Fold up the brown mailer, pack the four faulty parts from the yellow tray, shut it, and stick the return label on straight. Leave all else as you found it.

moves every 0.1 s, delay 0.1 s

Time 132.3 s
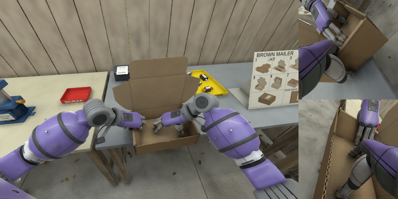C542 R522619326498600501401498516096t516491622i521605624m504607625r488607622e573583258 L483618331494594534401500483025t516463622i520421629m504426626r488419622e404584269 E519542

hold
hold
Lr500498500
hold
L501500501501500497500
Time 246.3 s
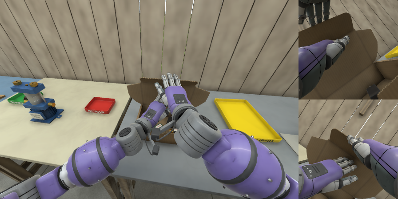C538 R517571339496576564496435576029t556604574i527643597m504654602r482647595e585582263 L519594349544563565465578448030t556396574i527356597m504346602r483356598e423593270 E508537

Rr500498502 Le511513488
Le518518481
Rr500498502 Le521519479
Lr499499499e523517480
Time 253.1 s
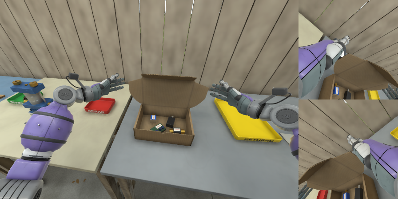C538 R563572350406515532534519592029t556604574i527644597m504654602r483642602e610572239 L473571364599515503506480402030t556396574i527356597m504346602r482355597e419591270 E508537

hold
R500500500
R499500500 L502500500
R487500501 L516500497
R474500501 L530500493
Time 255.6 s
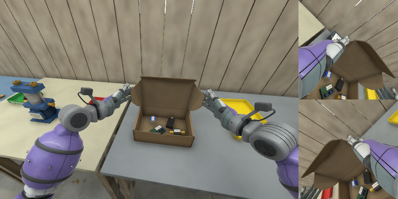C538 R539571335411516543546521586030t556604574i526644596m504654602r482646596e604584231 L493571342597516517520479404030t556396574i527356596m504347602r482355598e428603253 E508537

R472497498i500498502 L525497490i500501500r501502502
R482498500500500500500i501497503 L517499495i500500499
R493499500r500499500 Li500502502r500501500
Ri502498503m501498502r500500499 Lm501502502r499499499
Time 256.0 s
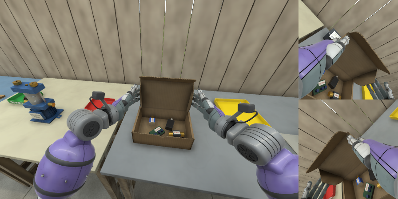C538 R530570334413516546549521585030t556604574i525644596m504655600r482644599e598589234 L500570339597516520523479405032t556396574i527355594m503345600r483357599e434605252 E508537

Rr500501499 Lm501502503
R504500499i502498503m501498502r500501499 L495500501m502503503r499499499
R518500497i502497503m501498503 L478500504500502500500i500502503m502503504
R533501496501497500500 L461501508500504500500i500503503
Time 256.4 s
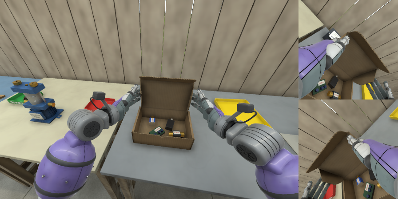C538 R532570334412516546548522585029t556604574i526643597m504653602r482645598e600587232 L499570339597516519523479405030t556396574i527356596m504346601r482356598e430604252 E508537

R542504502501494500500m500500501 L455504516500506500500i500502503
R541504508501492498500i501500500m500501499 L461504521502508502500i500500501m499500499
R530501512502490493500i499502498 L475501520505510506500i500499499m499499499
R516497512503489488500 L490497515507511511500i500499499e485482523
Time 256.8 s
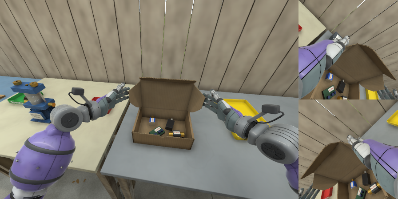C538 R548571335409517538541519589028t556604574i528641599m505653603r482645597e614570229 L482571345598518511514481403029t556396574i527357598m505348603r482356598e416597256 E508537

R507495511503488485500m500500499 L498496512507512513500i500498497m500499499e491483525
R505496510503488484500m500500499 L499496511508512514500i500497497
R504496510504488484500m499500500 L499495511508512514500
R503496510504488484500m500499500 L499495511508512514500
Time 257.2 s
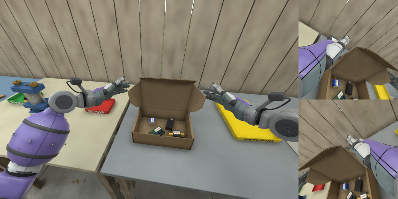C538 R551570339409535524528508596027t556604574i527643597m505650606r482645597e616562237 L481570350594535497499493400030t556396574i527357597m505346602r482356598e413589267 E508537

R503495510504488484500m500504495 L499496511508512514500i500499499
R503495510504487485500m500504495 L499496511508512514500
R504496510504487484500 L500496511508512514500i500501501
R504496510504488484500 L500496511508511513500
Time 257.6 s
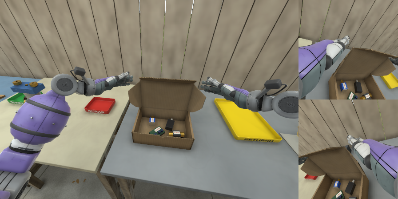C538 R552569343416553510511498599027t556604574i527643597m504650606r482645597e613561245 L480569354583554486482503402031t556396574i527355596m505346602r482356598e413581277 E508537

R503496510504488484500m500499500 L500495510508511513500
R503496510504488485500 L500495510508512514500
R503496510504488485500m500504495 L500496510508512514500
R503496510504488484500m500506493 L500496511509512514500
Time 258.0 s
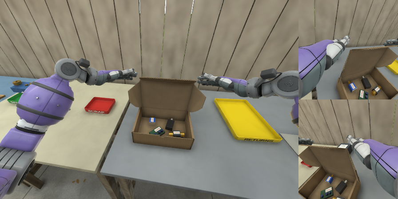C538 R554568347429570500492492599026t556604574i527643597m504647609r482645597e610558255 L480568358568571480464508407030t556396574i527357597m505346602r482356598e415573285 E508537

R502496510504488484500 L500496510509512514500
R502496510504488484500 L500496510508512514500
R503496510504488484500 L501496510508512514500
R503497510504488484500m500499500 L501496510508512513500
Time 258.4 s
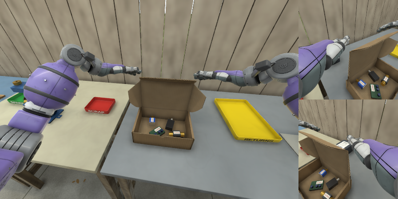C538 R556567351447585494472490596028t556604574i527643597m504651606r482645597e605553264 L479567362549585479447510416030t556396574i527357597m505346602r482356598e419564293 E508537

R503497509504488485500 L501497510508512513500
R502497509504488485500m500504495 L500497509508512514500
R502496509504488484500m500506493 L500497509509512514500
R502497509504488484500 L501497509509512514500
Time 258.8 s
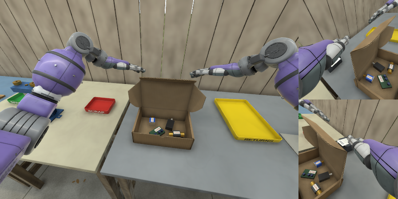C538 R558566354468594491454493589027t556604574i527643597m504649608r482645597e600547271 L478566366528594482431507428030t556396574i527357597m505346602r482356598e424556298 E508537

R502497509504488485500 L501497509508512514500
R502498509504489485500m500499500 L501497509508512514500
R502497509504488484500 L501497509508512513500
R502498508504488484500m500499500e489484511 L501497509508512513500
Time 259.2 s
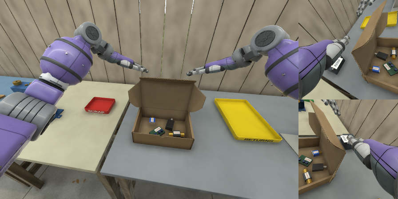C538 R560566358491599493439500579027t556604574i527643597m504649608r482645597e595542277 L478565370506599491419499442030t556396574i527357597m505346602r482356598e429549302 E508537

R502497508504488485500m500505493 L500497509508512514500
R502498507503490487500 L500498507508511512500
R501499505502494492500 L500499504505506507500
R500500502501498497500
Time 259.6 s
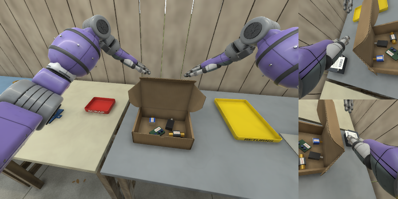C538 R561565361512599498428510569027t556604574i527643597m504650607r482645597e591537280 L477565374488599502411490455030t556396574i527357597m505346602r482356598e433545304 E508537

hold
L501500500500500500500
Lt501500500
L500500500t514512507i499506507m500504504r500500501
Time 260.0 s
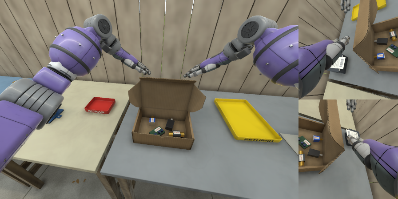C538 R561565362514599499428511568027t556604574i527643597m504650606r482645597e591537280 L477565374487599503411490455030t556396574i527357597m505346602r482356598e433545304 E508537

Lt522538524i497516515m500516513r502507507
Lt509568541i496525521m499531520r503516514
Lt471587543i496525517m499532516r504528519
Lt441582527i497523512m500530510r503523514
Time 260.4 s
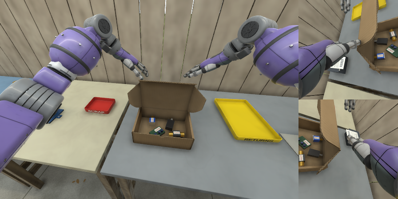C538 R561565362513599499428511568027t556604574i527643597m504650606r482645597e591537280 L477564374487599503411490455056t576443605i523376615m504370619r484367608e433545304 E508537

Lt448551509r502516508
Lt471525498m500510502r501512504
Lt489509498r501508503
Rt501499500
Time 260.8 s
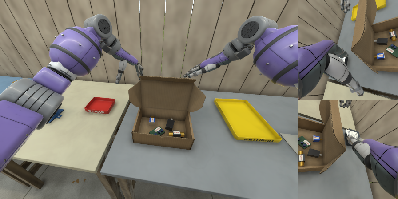C538 R561565362513599499428511568027t556604574i527643597m504650606r482645597e591537280 L477565374487599503411490455096t518510624i521398625m504393625r487390620e433545304 E508537

Rt514488507i499494507m500500499r500499501
Rt523461525i497484516m500491507r501493508
Rt509432541i495475520m500471516r503484514
Rt471412544i496475518m500466515r505469520
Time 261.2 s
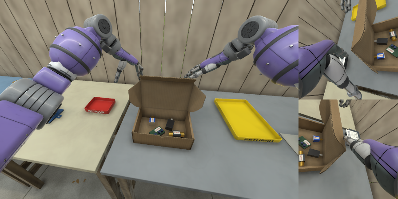C538 R561565362513599499428511568040t575583588i525633608m504643614r483641602e591537280 L477565374487599503411490455096t515512623i521399626m504394625r488393622e433545304 E508537

Rt441418528m500468508r504475514
Rt452449509i499487506r502480509
Rt471475498
Rt488491497
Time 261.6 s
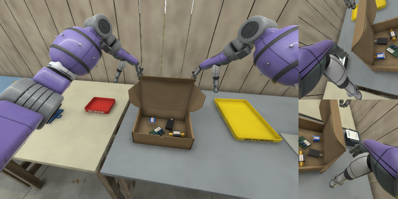C538 R561565362513599499428511568096t523494625i522609623m504607625r487610620e591537280 L477565374487599503411490455096t515512623i521399626m504394625r488393622e433545304 E508537

hold
hold
hold
hold
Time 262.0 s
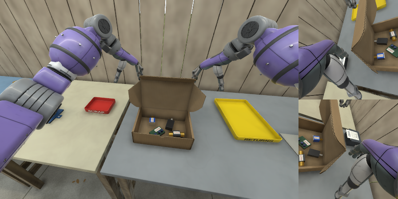C538 R561565362513599499428511568096t515488623i521606624m504606625r487607621e591537280 L477565374487599503411490455096t515512623i521399626m504394625r488393622e433545304 E508537

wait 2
R497505501500499500500t500509502i500491502m500497500r500496500 L504505500500501500500t500492501i500501500m500503500r500503500
R493510503500498500500t500515502i500486502m500491500r500490500 L508510501t500487501i500506500m500509500r500509500
R492513504499498500500t500517501i500484501m500488500r500487500 L509514501499502500500t500485501i500508500m500512500r500511500
R492513505499498500500t500512500i500488500m500488500r500488500 L509513501t500487500i500506499m500512500r500511500
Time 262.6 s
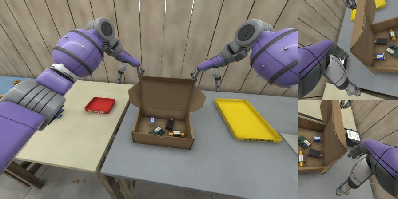C538 R559568363513599499426511567079t515502625i521593626m505598625r487598621e589538281 L480568374487599502411489457081t515500624i521406626m504402625r488401622e434546304 E508537

R492513504500498500500t500510500i500489500m499488500r500487500 L509513501500502500500t500488500i500508499m500512500r500511500
R492513504500498500500t500506500i500495500m499488500r500488500 L510512501t500493500i500509499m500512500r500511500
R492512503500498500500t500503500i500499500m500499500r500494500 L510512500500502500500t500496500i500499500m500501500r500506500
R490511503500498500500t500509500i500496500m501500500r500496500 L510511499t500490500i500502500m500501500r500505500
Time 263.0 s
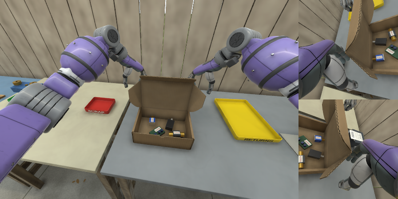C538 R556573364513599499425511565059t515511624i521584626m504585625r487584621e586540283 L484573375487599503409489459060t515489624i521414625m504415625r488414622e437548305 E508537

R489507499t500501500i500498500m500497500 L510507496t500499500i500503500m500502500r500502500
R487503496t500503500i500497500m500497500r500499500 L511502492i500504500m500505500r500503500
R487500494498504502500t500497500i500501500m500496500 L511499491498496499500t500503500i501500500m500501500
R489499494497509504500m500498500 L509500492496491497500t500502500i501503500m500502500
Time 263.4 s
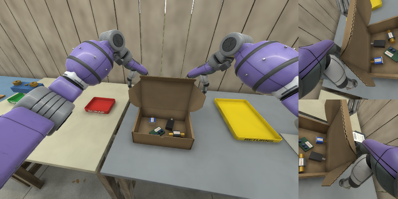C538 R551575363513599498425511565053t515514625i521581626m504584625r487582621e586542283 L488575372487599502410489458056t515487624i521415626m504417625r488417622e438550304 E508537

R490500495496513506500i500501500 L509501493494487496500i500503500
R490500496495515507500 L508501493493485495500
R488500495494513510500 L510500491492487492500
R486501492495510512500t501500500e506507495 L511501488492491489500
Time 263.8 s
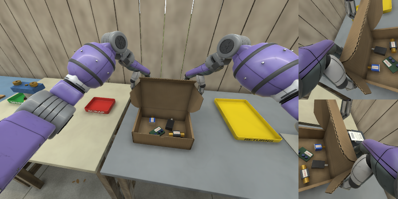C538 R546575361501599489438509578056t514511625i521582626m504582625r487582621e587544282 L492575368496599490419491442056t514489624i521418626m504418625r488417622e438553303 E508537

R488503486501505513500e518515485 L508503484497495487500
R492506480507502513500e528523475 L502505479503498486500
R495509475511500513500t503502500e532528467 L497509475507500484500t503497500
R498510475511498513500t504503500 L495510476507501484500t504497500
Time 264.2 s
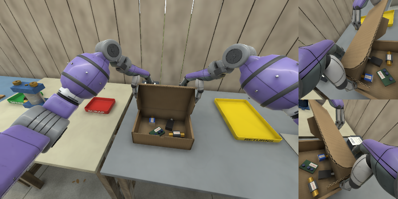C538 R542577354482598497441492580057t513510624i521582626m504582625r487582621e596552273 L494577360516598492421508439057t513490624i521418626m504418625r488417622e429565297 E508537

R499508483507498509500 L497508484505501490500t504496500
Rt505503500 L499503494502501496500t504497500
Ri500499500 Lt504497501
R499501501500500500500
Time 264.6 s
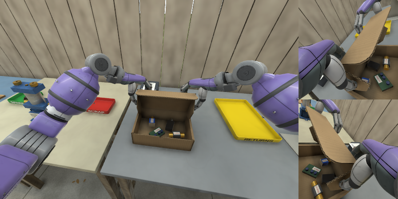C538 R541579350475597503441482579056t515511624i521582626m504582625r487582621e601557267 L493579357525597496421518441056t514489624i521418626m504418625r488417622e424571292 E508537

L501501500t504497501
hold
Lt503497500
Rt503503500
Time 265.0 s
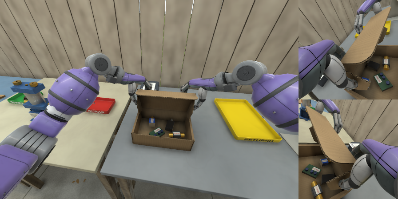C538 R541579350474597503441482578056t515511624i521582626m504582625r487582621e601557267 L493579357525597496421518441055t515488625i521418626m504418625r488417622e424571292 E508537

Lt503498499
hold
R500502497501500502500 L500502497500501498500
R499508486505497507500 L496508487502503492500t502498500
R498515477508495512500 L493514478505505486500
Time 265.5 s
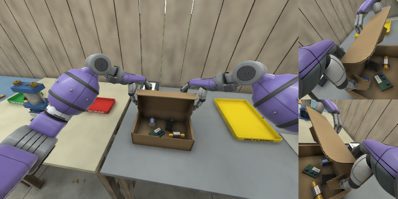C538 R541579349472596504441479578055t515512624i521582626m504582625r487582621e603559263 L493579355528596496421520442055t516488624i521418626m504418625r488417622e422573289 E508537

R499519476509493514500 L492518477506507483500
R500521479510491514500 L493521480506509483500
R500524482511490513500 L495524483507510485500
R500522486511491510500t501501501 L497522486507509488500t501499500e496518477
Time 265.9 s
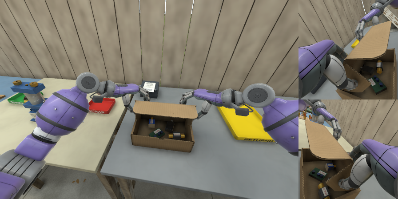C538 R540586340454588513439458567055t516512624i521583626m504582625r487583621e606570251 L491586347548587500423543453055t516488624i521418626m504418625r488417622e417584276 E508537

R500515492507495506500 L498515492505505493500
hold
Rt500502500i500498499 Li501501500
Rt500500499i500499500 Lt500499501
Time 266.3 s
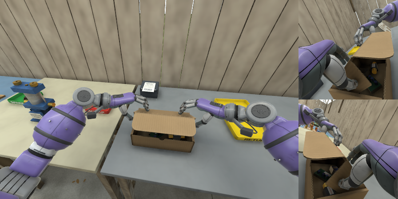C538 R540591337447583517438448559056t516512625i521582626m504582625r487583621e605574248 L491591344556583502424552461055t516488624i521418626m504418625r488417622e416587273 E508537

Rt499504499i500498500m500499500r500494500 Le497498501
Rt500507499i500497500m500498499 L501500500e487489503
Rt500506500 Le478480504
Rm500498500r500498500 Lt500498500i499500500e475474505
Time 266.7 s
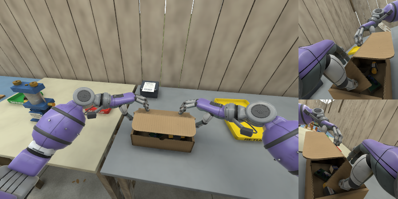C538 R540591337447583517438448559054t515512624i521582625m504581625r487577621e605574248 L491591344556583501424551461056t515489625i522418626m504418625r488417622e411582274 E508537

Rt500503500i500498500 Le479475505
Rt500502500r500499500 Le481475506
Rt500501500i500499500 Lt500498499e484475506
Rm500501500 Le486475506
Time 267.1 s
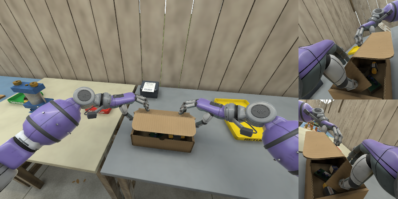C538 R540591337447583517438448559053t515512624i521582625m504579625r487576621e605574248 L491591344555583501424551461056t515489625i521418626m504418625r488417622e403572276 E508537

Le488475506
Rt500501500 Le490477506
Li501501500e494482505
Ri500499500
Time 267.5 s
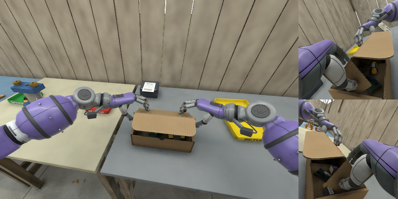C538 R540591337447583517438448559054t515512624i521582625m504580625r487576621e605574248 L491591344556583501424551460056t515489624i521418626m504418625r488417622e399562279 E508537

hold
Lt501497500
Rt500501500 Li500501499
R500500500
R506490501498502499500 L498502500502499494500
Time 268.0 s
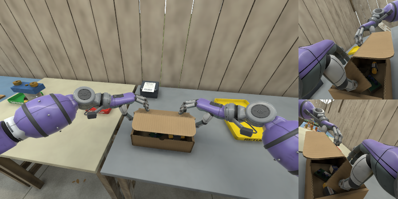C538 R540591337447583517438448559055t515511624i521582625m504580625r487576621e605574248 L491591344556583501424552461056t515489624i521418625m504418625r488417622e399562279 E508537

R514477502496505497500t501500500i500501500 L495504500505498487500
R513469504493508494500t500499500m500501500r500501500 L493506500507497483500
R505470506491511492500t500495500i500506500m500506500r500509500 L492506500508496482500t501498501i500502501
R496475506490512491500t500490500i500510500m500511500r500516500 L492506501508496482500
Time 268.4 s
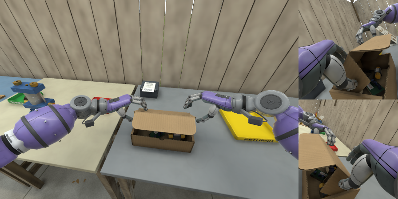C538 R544581339455588514441459570058t515510624i521584625m504582625r487578622e609565250 L489592345571569510438569463054t515487624i521418625m504418625r488417622e400573272 E508537

R490479504489512491500i500508500r500514500e502474518 L492506501508496482500i499502501e519542476
R485482501489512491500t500495500 L493507501508496481500t500499500e528546475
R482486499489513491500 L492510500508496481500e536546476
R480491496489513491500 L492511500508496481500t500501500e542541480
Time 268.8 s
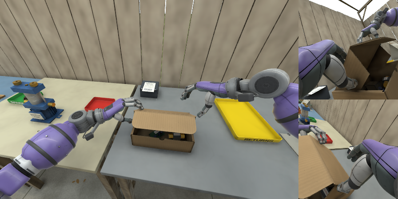C538 R540573339469595506451478584075t515502624i521592625m504591625r487592622e608556258 L486593345586547521460587469053t516486625i520418626m504418625r488417622e410590262 E508537

R478495494489512491500 L492511501507496482500t500501500e542533485
R477498493489512491500 L495509500505497487500t500502500
R477502492490513491500 L498506500502498494500i501504499
R477505491490513491500 Lt499504500
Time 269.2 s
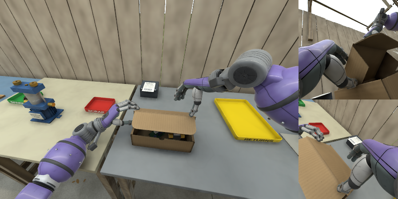C538 R531572336482598496465497594075t515502624i521592625m504591625r487592622e602551268 L484595346592529528478594474053t516484625i520416626m504418625r488417622e421599258 E508537

R476508491489513491500 L500503500t498505500i501505499
R476509493489513491500 Lt498506500i500506500
R476510494490513491500 Lt498507500i500506500
R476508494491512491500
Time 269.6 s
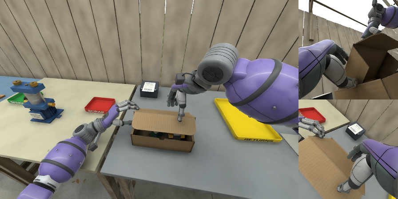C538 R521576332492598483485515598075t515502624i521592625m504591625r487592622e590549279 L484595346592529528478594474052t516484625i521417625m504418625r488417622e421599258 E508537

R477507495491512491500 Lt497508500
R482510496495510493500 Lt497509499i500506499
R490514498501506496500 Lt497509499
R497513500503502498500 Lt497510499
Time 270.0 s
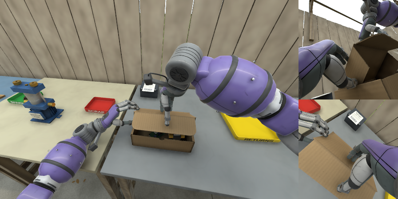C538 R515580330499597477500523597075t515502624i521592625m504591625r487592622e581548284 L484595346592529528478594474052t516485624i521419625m504418625r488417622e421599258 E508537

Lt497511500i500505500
R500502500 Lt497511500
Lt497512500i500502500
R500501500 Li500501500
R500505500505500500500 Lt497513500i500500501
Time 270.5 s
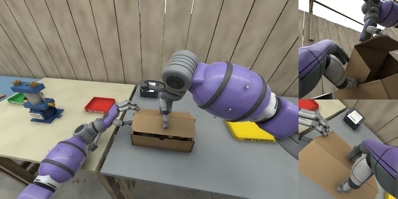C538 R514582330500598479501521598075t515502624i521592625m504592625r487592622e580549284 L484595346592529528478594474051t515485624i521422625m504418625r488417622e421599258 E508537

R500510499513500500500 Li500499501
R501513500518499500500e514509490 Lt497514500i500499500
R501514502518499500500 Li500498500
R502515508515500500500 Lt497515500i500498500
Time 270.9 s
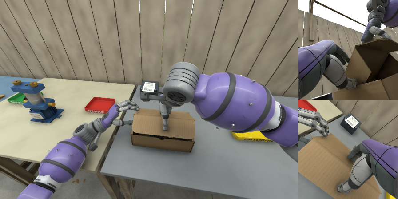C537 R515585331500600497500503600075t516501624i521592625m504592625r487592622e585552281 L484595346592528528479594474052t515486624i521421626m504418625r488417622e421599258 E508537

R502516514510500500500 Li500498500
R503515520504500500500 Lt497515499
R503515523498500500500t499503500 Lt497516499
R503511518497500500500t499505500
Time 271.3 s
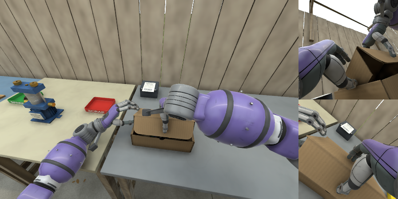C537 R515591337500600508500492600080t516497624i521592625m504592625r487592622e585556280 L484594346592528528479594474053t515486625i521418626m504418625r488417622e421599258 E508537

R502505510t499507501 Lt497516499
R501502504500500500500t499508501 Lt497517499
Rt499508501
Rt499509501 Lt497517498
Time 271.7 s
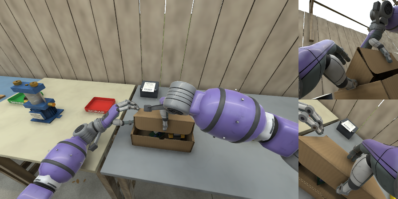C537 R516593339500600505500495600079t515498624i521592625m504592625r487592622e584556280 L484594346592528528479594475054t515487625i521418626m504418625r488417622e421599258 E508537

R501504500504500500500t499510501
R500507497509500500500t499511501 Lt497517498
R500510494510500500500
R500512493508500500500t499510501 Lt497516499
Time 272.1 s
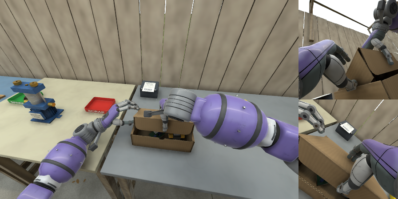C537 R516594338500599514500486599077t515501624i521593625m504592625r487592622e586558278 L484594346592528528479594475054t515487624i521418626m504418625r488417622e421599258 E508537

R499513493501500500500e502505496 Lt498515499
R499514494493500500500e499500500
R499513496491500500500i500495501m500496501 Lt498514498
Rt500504500i500495501m500497501r500498500 Lt498513498
